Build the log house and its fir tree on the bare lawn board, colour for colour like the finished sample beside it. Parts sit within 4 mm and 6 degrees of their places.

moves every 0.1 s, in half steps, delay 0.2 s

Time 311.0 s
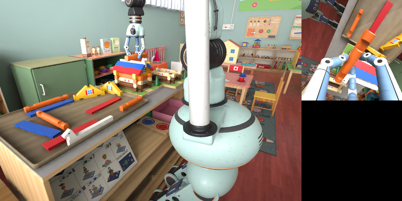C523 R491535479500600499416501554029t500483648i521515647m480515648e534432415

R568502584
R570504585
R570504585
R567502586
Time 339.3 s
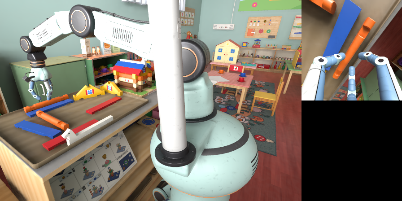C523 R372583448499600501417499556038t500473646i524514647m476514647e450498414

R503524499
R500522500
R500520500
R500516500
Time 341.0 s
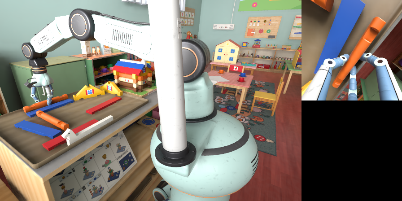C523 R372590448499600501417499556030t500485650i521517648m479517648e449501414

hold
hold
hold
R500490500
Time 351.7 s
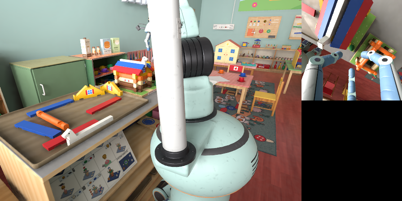C523 R502531522497600495554506584053t500465647i530517646m470518647e515456439

R430488419
R430488419500500500500
R432488420
R431486417500500500500
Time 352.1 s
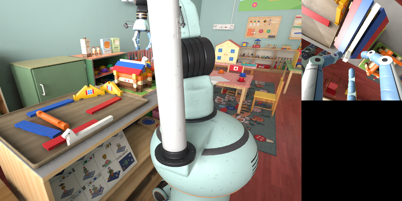C523 R487528504497600496554505584053t500465647i530517646m470518647e510446424

R429486416
R432488420500500500500
R431488422
R429488421
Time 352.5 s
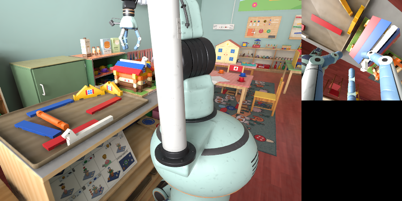C523 R469525483498600497554504584053t500465647i530517646m470518647e508440411

R430488419500500500500
R430488419
R430486419500500500500
R430488419
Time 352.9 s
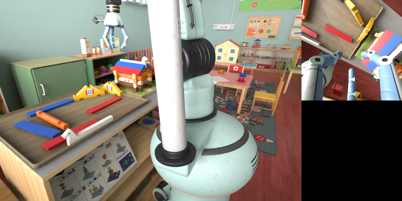C523 R455523467498600498554503584053t500465647i530517646m470518647e507437402

R432488420
R430488419500500500500
R430488419
R430488419
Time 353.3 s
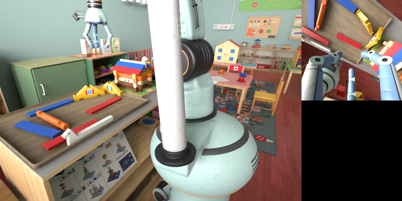C523 R440520449499600499554502584053t500465647i530517646m470518647e506436396

R430488419500500500500
R431490422
R430500419
R430514419
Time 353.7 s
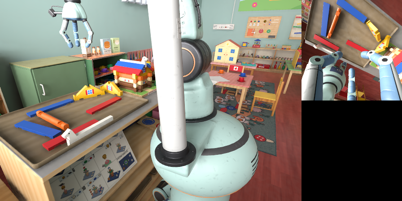C523 R425518431499600500554501584053t500465647i530517646m470518647e502436394

R437538427500500500500
R445560438
R453578448500500500500
R464590458
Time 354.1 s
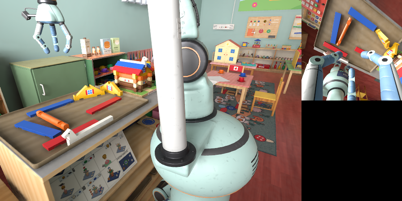C523 R409527414499600500554500584053t500465647i530517646m470518647e492440392

R473598470
R478600477
R484604483
R489606487502500501500
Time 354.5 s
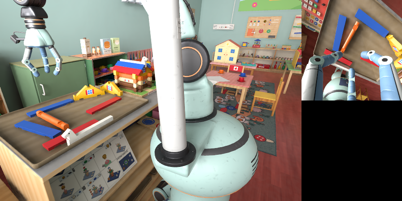C523 R403549407500600500554500584053t500465647i530517646m470518647e481446392

R493606492
R495598493
R499560497
R500518500
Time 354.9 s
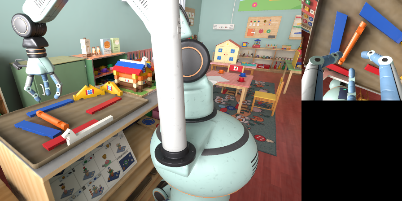C523 R402570405500600501554499584053t500465647i530517646m470518647e471455393

hold
hold
hold
hold
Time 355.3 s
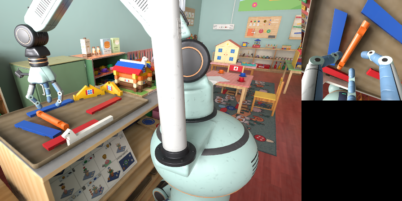C523 R402572405499600501554500584053t500465647i530517646m470518647e470455393

R500530500
R500556500
R498550499
R498528499
R500514500
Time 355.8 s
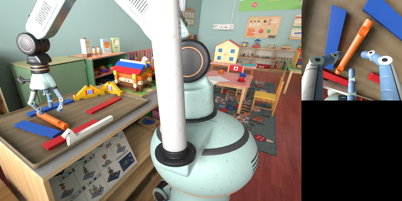C523 R402580405500600501554500584053t500465647i530517646m470518647e466459394

R502508501
hold
R500502500
hold
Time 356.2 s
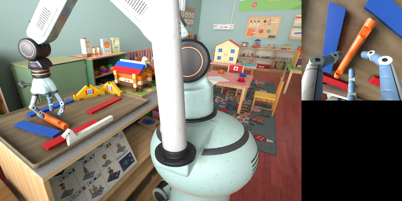C523 R402583405499600501554500584053t500465647i530517646m470518647e465460394

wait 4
R498498499
hold
hold
hold
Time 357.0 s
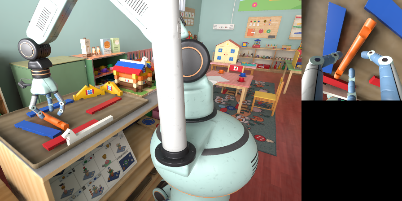C523 R401583405499600501554500584053t500465647i530517646m470518647e465460394

R500512500
R500524500
R499524502
R502522501
R502520501
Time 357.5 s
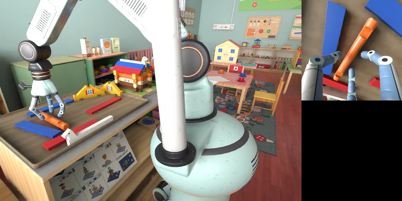C523 R401586405499600501554500584053t500465647i530517646m470518647e463462394

R500516500
R498508499
R500504500
hold
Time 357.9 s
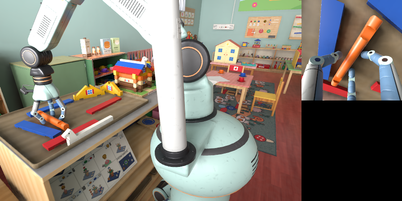C523 R401590405499600501554500584053t500465647i530517646m470518647e462464395

hold
Rt500511500i491495500m509495500
Rt500517501i490494500m511494500
Rt500517500
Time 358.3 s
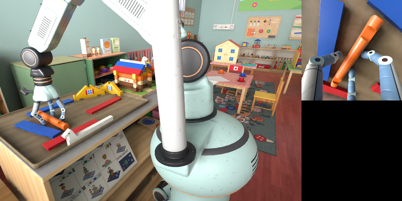C523 R401590405499600501554500584050t500467647i529517646m471517647e462464395

Rt500513499m505497500
Rt500514498i496497500m504497500
Rt500519495i494494499m505494498
Rt500522492i492491498m506490497
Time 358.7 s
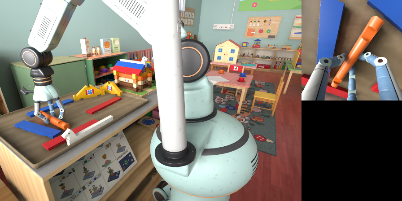C523 R401590405499600501554500584032t500481648i522515647m479515648e462464395

Rt500524488i491487496m507486495
Rt500525485i490483494m508482493
Rt500525484i489479492m508478492
hold
hold
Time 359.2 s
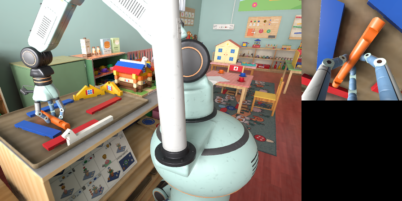C523 R401590405499600501554500584029t500484648i520516648m479516647e462464395

R500488500
R500472500
R500450500
R498430499
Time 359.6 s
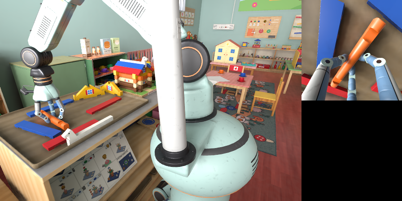C523 R401588405499600501554500584029t500482648i519515648m478513647e463463395

R499412497
R500398500
R500392500
R500392500
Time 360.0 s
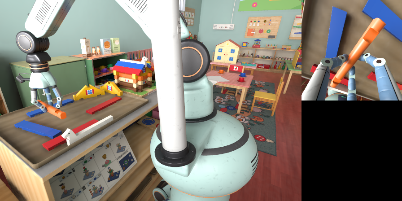C523 R401568405499600501554500584029t500482648i519515648m478513647e471454393

R500390500
R500394500
R500396500
R498406499
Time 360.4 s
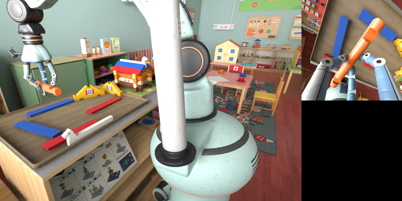C523 R402547405499600501554500584029t500482648i519515648m478513647e481446391

R498430499498500499500
R500454500
R500478500
hold
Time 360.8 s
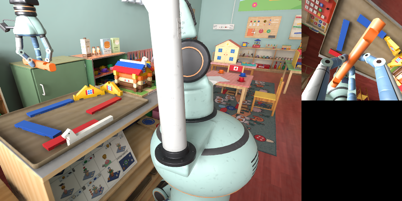C523 R402528405499600500555500584029t500482648i519515648m478513647e485443390

hold
hold
hold
hold
B500496500
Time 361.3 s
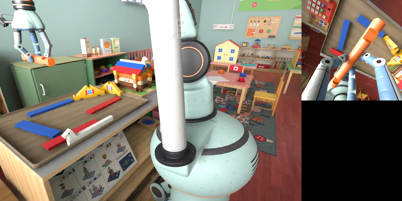C523 R402527405499600500555500584029t500482648i519515648m478513647e485443390

B500488500
B500480500
R503498506 B499474500
B499470500
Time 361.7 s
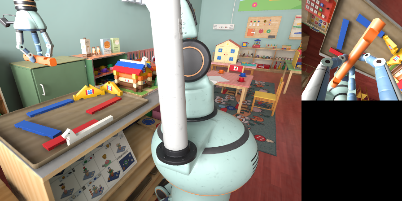C523 R405527410500600500555500584029t500482648i519515648m478513647e488443394

B499471500
B500474500
B500480500
B500488500
